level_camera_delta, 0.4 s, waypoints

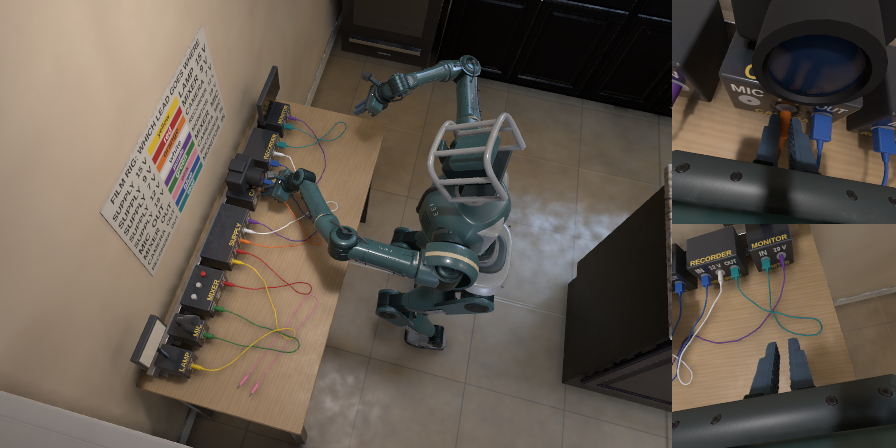R 103 1447 1197, -59 79 16, 26 0 97, 12. L -222 1600 947, -68 71 18, 26 0 97, 11. Base. Camera 2429, 2 89 45, 100 -2 0

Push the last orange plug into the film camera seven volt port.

R499500500500500500500 L485499503501500503489 B500500500
